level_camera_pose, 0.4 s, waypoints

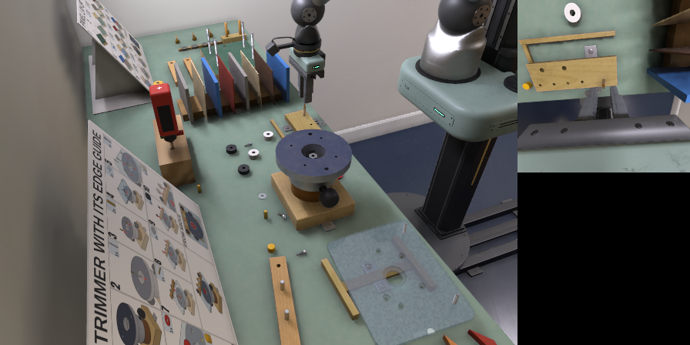R 96 563 946, 0 100 0, -33 0 94, 20. Base. Camera 641, -3 66 75, 100 5 0
R524641486500600500467500594020 B500500500

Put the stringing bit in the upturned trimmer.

R524649486500600500467500594020
